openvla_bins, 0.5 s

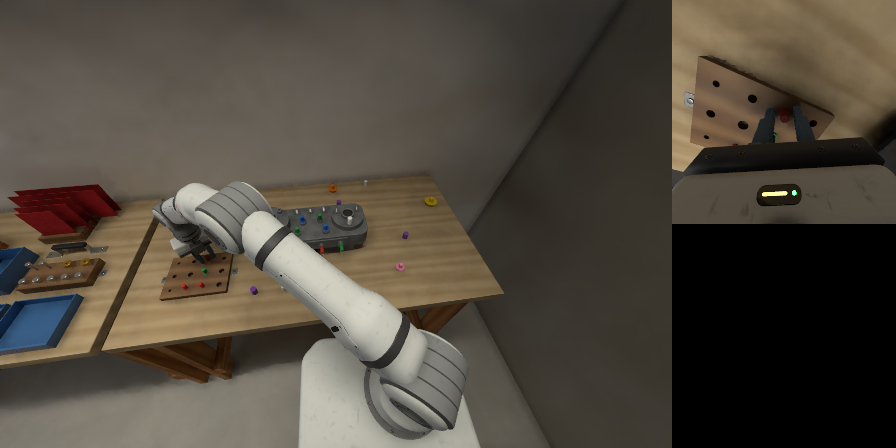R -440 113 815, 1 65 76, 79 -47 40, 26. Base. Head -3 49. Camera 725, 0 -65 -76

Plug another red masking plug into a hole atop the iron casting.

128 128 128 128 128 128 5 128 128 128 128 128
